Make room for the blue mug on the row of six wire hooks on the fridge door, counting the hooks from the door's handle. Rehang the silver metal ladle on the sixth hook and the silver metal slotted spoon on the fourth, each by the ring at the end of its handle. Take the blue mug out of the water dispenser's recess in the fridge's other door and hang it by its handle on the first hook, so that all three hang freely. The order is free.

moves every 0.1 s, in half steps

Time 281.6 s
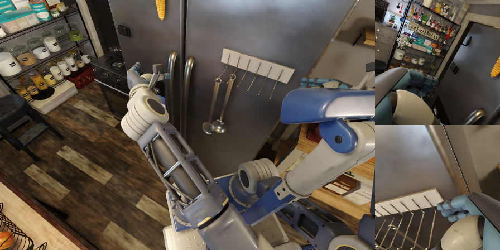C551 R590582355419534548558529576081t513490603i518589604m503590605r489590602e598614251 L479579362542525587590498457081t513510603i518411604m503411605r489410602e531596250

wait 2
Li501500500r500509501
Lm501500500r500536496
Li502500500m502500500r502554473
Lr502545457
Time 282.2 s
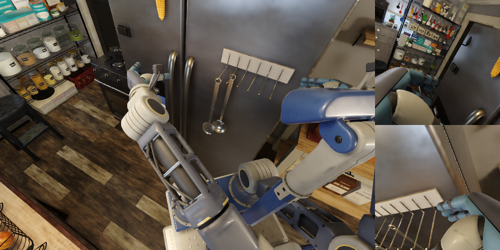C551 R590582355419534548558529576081t513490603i518589604m503590605r489590602e598614251 L479579362542524587590498457081t513510603i519411604m504411605r489445598e531596250

Lr502522461
hold
Lr500501493
Lt500499500i500501500m500501500r500500495
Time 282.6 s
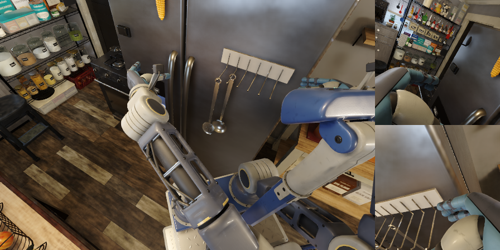C551 R590582355419534548558529576081t513490603i518589604m503590605r489590602e598614251 L479579362542524587590498457081t513511603i520411604m505411605r491467559e531596250

R504504486499500498500 L507492505500504500500t500488501i500515501m500512500
R510512467497502495500 L517480516500512500500r500499498
R514520449494504494500 L530470527502520499500t500486501i500513500m500512500
R515524435493504492500 L543466538502526499500t500488500i500511500m500512500
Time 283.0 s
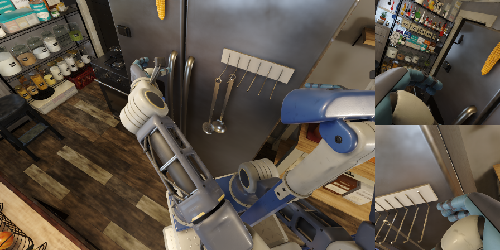C551 R592584349421537549560529575081t513490603i518589604m503590605r489590602e596617248 L483575366550524584586498449062t513499604i520426605m505422605r491466556e527594251

R517522439493502490500 L557466547504532498500t500487500i500512500m500512500
R514518454495502491500 L566468551504534495500t500487500i500512500m500512500
R508510473 L568474550506534494500t500490500i500505500m500511500
R503504489 L569482547506534494500t500497500i500504500m500505500
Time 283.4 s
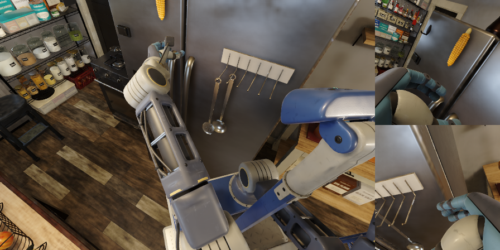C551 R595588338424543549563528573081t513490603i518589604m503590605r489590602e594623244 L497568376569520570571498430034t513484605i520438605m505436605r491466556e515590256

R501500497 L566488546505534493500t500497500m500504500
L563492545505534493500t500498499i500503499m500502499
L560496540505534493500t501489498i500506499m500506498r500500498
L557498538505534493500t500496499i500502499m500502499r500500499
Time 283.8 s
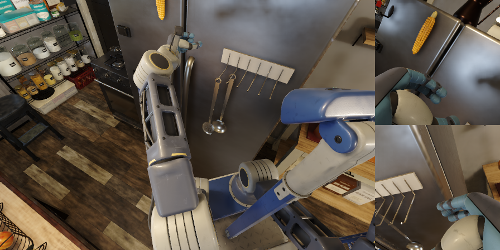C551 R595588338424543549563528573081t513490603i518589604m503590605r489590602e594623244 L511566385585514550551498414026t513480604i520442605m505441605r491466555e502586264

L550498534505534493500t500492498i500504499m500504499r500500498
L547500532505534493500t499504501i500497501m500497501r500500501
L539502527503534494500
L533500523503536494500m500497501
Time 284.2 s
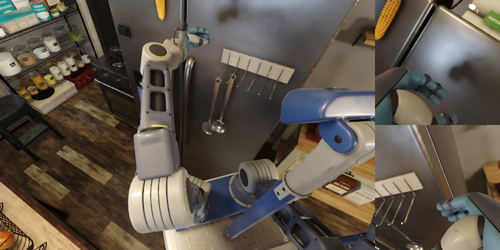C551 R595588338424543549563528573081t513490603i518589604m503590605r489590602e594623244 L522566392596508527527499404024t512478604i520442605m505441605r491466555e493583276

L527500520503534494500
L520500516502530495500
L512498509503522496500
L507498505501516497500
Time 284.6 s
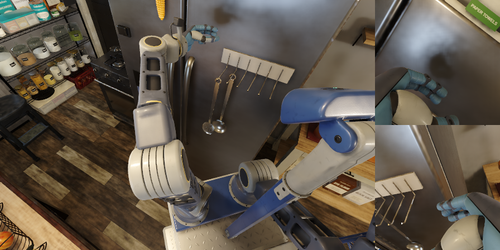C551 R595588338424543549563528573081t513490603i518589604m503590605r489590602e594623244 L526566395600504505505500400027t512480604i520441605m505440605r491466555e492580287

L504500503499510498500
hold
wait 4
R501498497
hold
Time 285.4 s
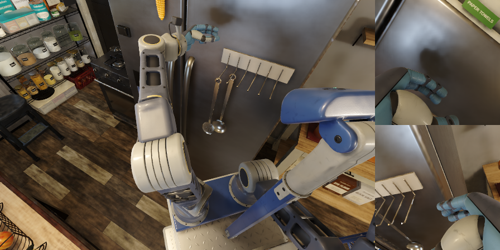C551 R595588338424543549563528573081t513490603i518589604m503590605r489590602e594623244 L527566395600504501501500400027t512480604i520441605m505440605r491466555e493579290

hold
R501500497
R501502497 L501500497
R501510497e505512502 L501508497e498512501
R501520497e505522502 L499520498e498524501
R499530498e504532503 L500530500e500534500
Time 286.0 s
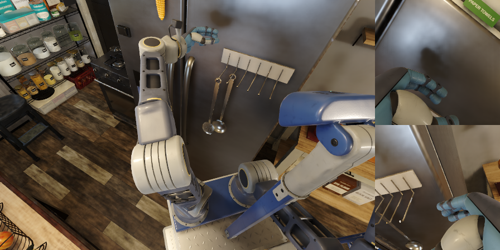C551 R595591338424543549563528573081t513490603i518589604m503590605r489590602e594626244 L527569395600504500501500400027t512480604i520441605m505440605r491466555e492582290

R500538500e501538502 L502538499e500538500
R502548499e499544498 L502548499e499542498
R501550497e498546496 L501550497e499542498
R501548497e499544498 L499546498e499542498
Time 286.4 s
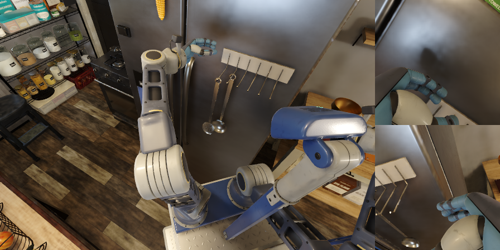C551 R595601338424543549563528573081t513490603i518589604m503590605r489590602e594635244 L527579395600504501501500400027t512480604i520441605m505440605r491466555e492590290

R501542497e500542500 L499542498e500542500
R500540500e501540502 L501540497e500542500
R500540500e501540502 L501540497e500542500
R501542497e500540500 L502540499e500542500
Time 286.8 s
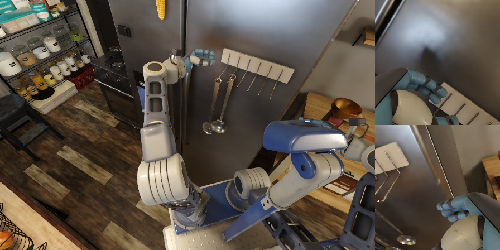C551 R595610338424543549563528573081t513490603i518589604m503590605r489590602e594645244 L527588395600504501501500400027t512480604i520441605m505440605r491466555e492600289

R501540497e501540502 L502538499e500540500
R500536500e501536502 L501536497e500540500
R500538500e501538502 L499538498e500540500
R501542497e500540500 L499540498e500540500
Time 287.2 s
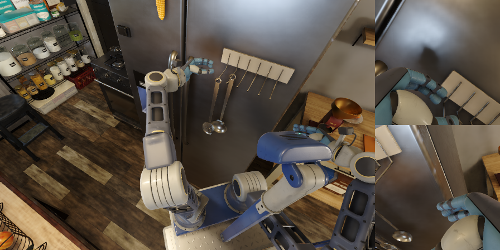C551 R595619338424543549563528573081t513490603i518589604m503590605r489590602e594653244 L527597395600504501501500400027t512480604i520441605m505440605r491466555e492608289

R501538497e501538502 L502538499e500540500
R501536497e501538502 L502538499e500540500
R499538498e501538502 L501538497e502540499
R499540498e500540500 L499540498e502540499
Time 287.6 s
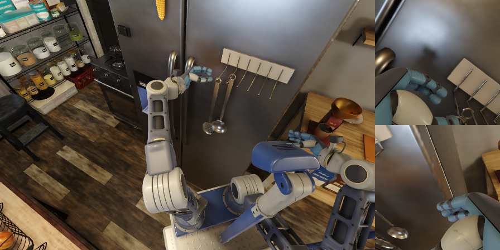C551 R595628338424543549563528573081t513490603i518589604m503590605r489590602e594662244 L527606395600504501501500400027t512480604i520441605m505440605r491466555e492617289

R502540499e500538500 L500538500e500540500
R502540499e501538502 L502538499e500540500
R502538499e501538502 L501538497e500540500
R499536498e501536502 L499536498e500540500
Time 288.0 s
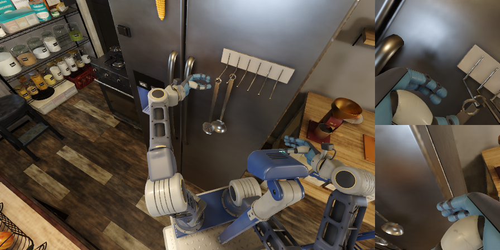C551 R595637338424543549563528573081t513490603i518589604m503590605r489590602e594671244 L527614395600504501501500400027t512480604i520441605m505440605r491466555e492626289

R499530498e500532504 L499528498e501540502
R501520497e501522506 L502520499e503532501
hold
hold
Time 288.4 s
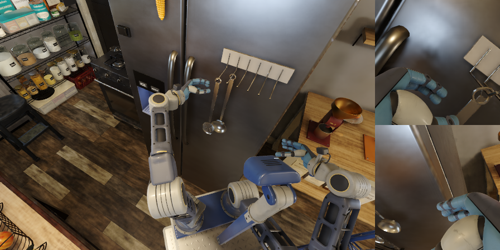C551 R595641338424543549563528573081t513490603i518589604m503590605r489590602e594676244 L527619395600503501501500400027t512480604i520441605m505440605r491466555e493632290

hold
hold
hold
L511500494502500499500
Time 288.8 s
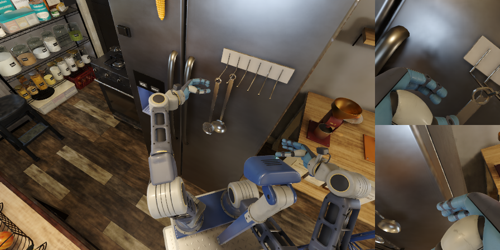C551 R595641338424543549563528573081t513490603i518589604m503590605r489590602e594676244 L527619395600504501501500400027t512480604i520441605m505440605r491466555e493632290

L522500490
L526498488
R500500500 L526498488
L522500490
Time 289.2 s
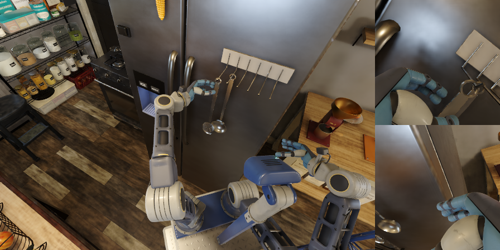C551 R595641338424543549563528573081t513490603i518589604m503590605r489590602e594676244 L532619393600503501501500400027t512480604i520441605m505440605r491466555e492633287

L517500493
L509498495
L503498496
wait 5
L501498497
hold
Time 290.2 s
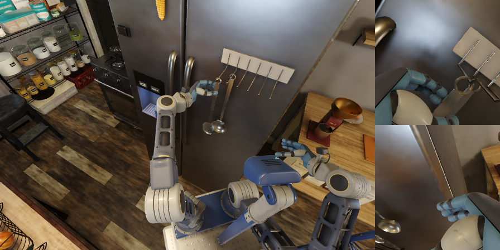C551 R595641338424543549563528573081t513490603i518589604m503590605r489590602e594676244 L534619393600503501501500400027t512480604i520441605m505440605r491466555e491633286

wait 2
Lt500495500i500505500m500504500
hold
Li500506500m500504500
Lt500496500i500506500m500505500
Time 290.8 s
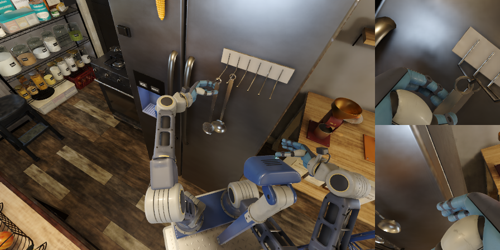C551 R595641338424543549563528573081t513490603i518589604m503590605r489590602e594676244 L534619393600503501501500400019t512476604i520445606m505444605r491466555e491633286

Lt500496500i500506500
Lt500496500i500506500m500505500
Lt500496500i500501499m500505500
Lt500496500m500505500
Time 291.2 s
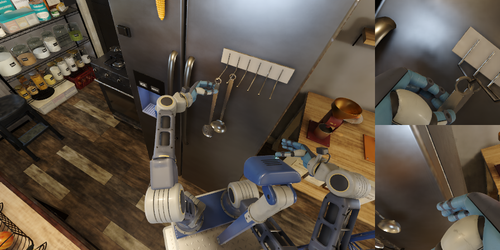C551 R595641338424543549563528573081t513490603i518589604m503590605r489590602e594676244 L534619393600503501501500400009t512472604i520451606m505449605r491466555e491633286

Lt500496500i500498500m500505500
Lt500496500m500505500
Lt500496500m500501500
Lt500495500m500499500
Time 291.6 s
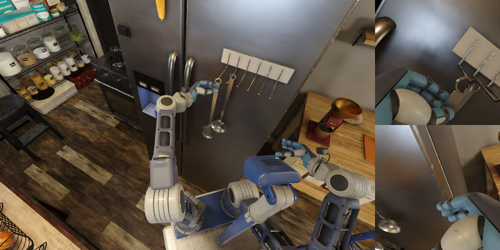C551 R595641338424543549563528573081t513490603i518589604m503590605r489590602e594676244 L534619393600503501501500400004t512468605i520449606m505454606r491466555e491633286

Lt501494498i499504499m500503498
Lt502484493i498509497m499511495r500500498
Lt503476487i498514494m499517491
Lt504474485i498513494m499517490r500500497
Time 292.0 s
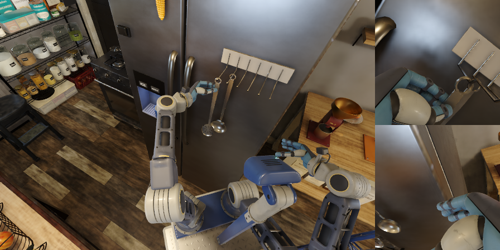C551 R595641338424543549563528573081t513490603i518589604m503590605r489590602e594676244 L534619392600503501501501400000t513464604i519453605m505454605r491466554e491633286

Lm499516491
Lr500500498
L498494496501500502500r500500498
L495484491t503476487i498512495r500500498
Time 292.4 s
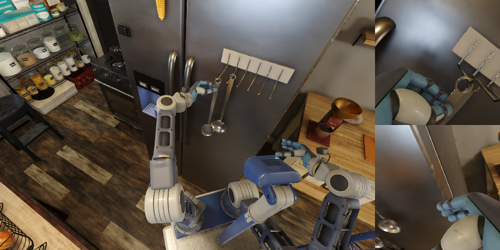C551 R595641338424543549563528573081t513490603i518589604m503590605r489590602e594676244 L534618392600504501501501400000t513464603i519453604m506454605r491466552e491633286

L492478481
L486480469r500499498
L490486456
L504492441
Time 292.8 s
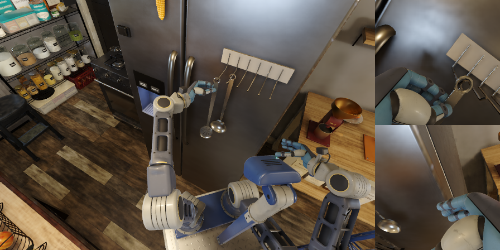C551 R595641338424543549563528573081t513490603i518589604m503590605r489590602e594676244 L532615386600504501501501400000t513464603i519453604m506455605r491465549e490635281

L535496434r500499498
L567498434
L583500444
L584500454
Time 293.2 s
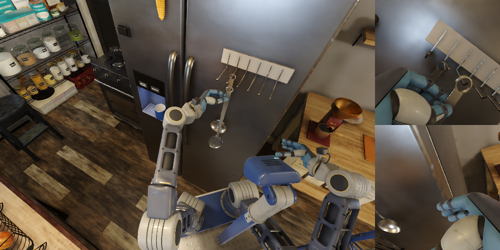C551 R595641338424543549563528573081t513490603i518589604m503590605r489590602e594676244 L544614373600504501501501400000t513464603i519453605m506455605r491464547e489639269

L572500473
L551500493
L530500504
hold
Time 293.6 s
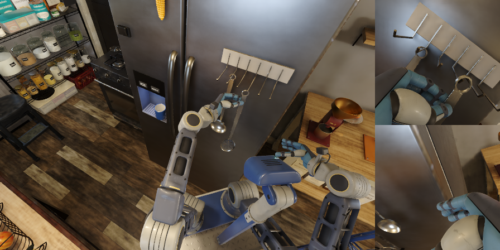C551 R595641338424543549563528573081t513490603i518589604m503590605r489590602e594676244 L556615370600504501501501400000t513464603i519453604m506455605r491464547e491639268

hold
L501498497
hold
L505498504501500497500
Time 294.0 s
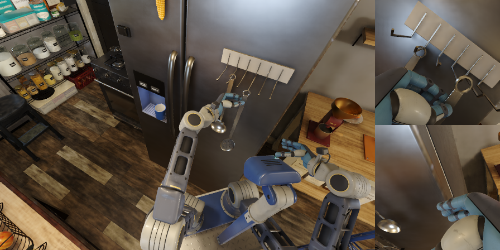C551 R595641338424543549563528573081t513490603i518589604m503590605r489590602e594676244 L556615370600504501500501400000t513464603i519453604m506455605r491464547e491639269

L511498512503500494500
L517502518503500494500
L516506521503500496500
L515508524
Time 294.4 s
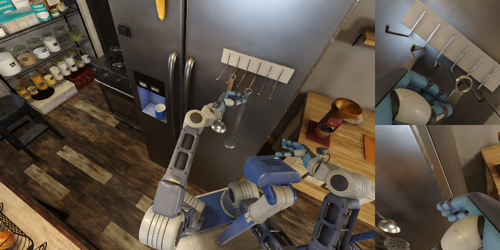C551 R595641338424543549563528573081t513490603i518589604m503590605r489590602e594676244 L559615374600500500500503400000t513464603i519453604m506455605r491464547e490637272

L516506525
L519504531
L522504536
L519506531
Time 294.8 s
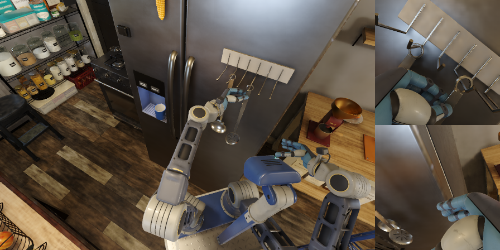C551 R595641338424543549563528573081t513490603i518589604m503590605r489590602e594676244 L563617381600500500500503400000t513464603i519453605m506455605r491464547e492635279

L512510518t501476487i498511495m498516491
L506510506
hold
hold
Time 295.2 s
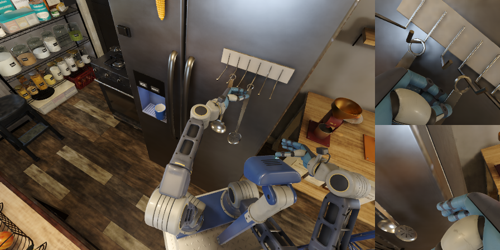C551 R595641338424543549563528573081t513490603i518589604m503590605r489590602e594676244 L564618384600500500500503400000t513464603i519453605m505455605r491464547e493634281

hold
Lt501481491i499509496m499512493
Lt500493498i500503499m500504498
Lt500501500i500499500m500499500
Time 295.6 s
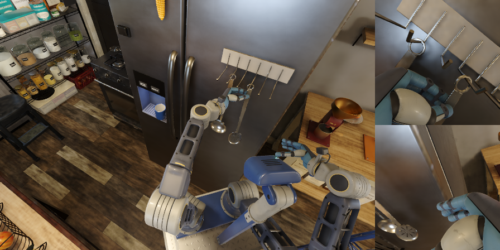C551 R595641338424543549563528573081t513490603i518589604m503590605r489590602e594676244 L564618384600500501501503400000t513466604i519453604m507455605r491464547e493634281

Lt499502499i500496500m498497500
Lt500504499i500494500m499495500
Lt500512500i500488501m500488500r500501503
Lt500512501i501491501m499488500r500502505
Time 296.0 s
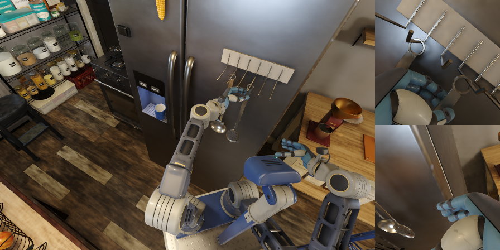C551 R595641338424543549563528573081t513490603i518589604m503590605r489590602e594676244 L565618384600500501501503400014t513473604i519445605m505447605r491465549e493634281

Lt500509501i501496501m500493500r500502506
L500500500r500501505
Lt500501500i500501500
L497498499r500500502
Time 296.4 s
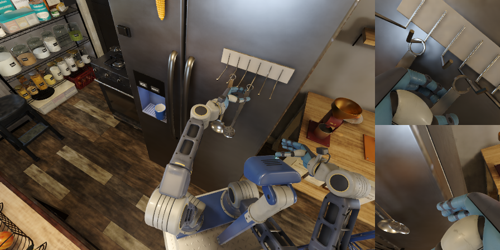C551 R595641338424543549563528573081t513490603i518589604m503590605r489590602e594676244 L564619384600500501500503400023t513479604i520443606m505442605r491466554e493634281

L484498500497500504500
L463498499495500507500
L444498496
L428498500
